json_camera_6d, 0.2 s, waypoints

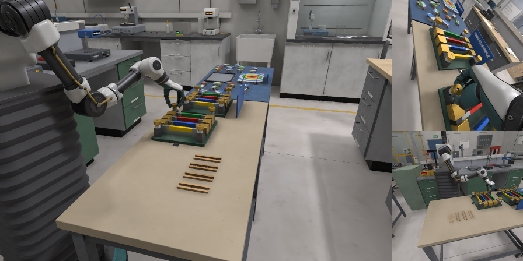R -106 -125 1308, 1 90 43, 86 -23 46, 24, tips 16 29 124, 22 68 126, 4 67 125, -12 62 122, -28 64 110. Base. Camera 1381, -1 -90 -43
{"arm": {"position": [-0.106, -0.125, 1.308], "rotation": [-0.510, -0.369, 0.777, 0.860, -0.226, 0.457], "gripper": 0.024, "thumb": [0.016, 0.029, 0.124], "index": [0.022, 0.068, 0.126], "middle": [0.004, 0.067, 0.125], "ring": [-0.012, 0.062, 0.122], "little": [-0.028, 0.064, 0.110]}, "base": [0.000, 0.000, 0.000]}

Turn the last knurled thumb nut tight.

{"arm": {"position": [-0.105, -0.124, 1.308], "rotation": [-0.094, -0.424, 0.901, 0.996, -0.050, 0.080], "gripper": 0.009, "thumb": [0.015, 0.038, 0.122], "index": [0.021, 0.062, 0.124], "middle": [0.004, 0.062, 0.124], "ring": [-0.012, 0.062, 0.122], "little": [-0.028, 0.065, 0.110]}, "base": [0.000, 0.000, 0.000]}
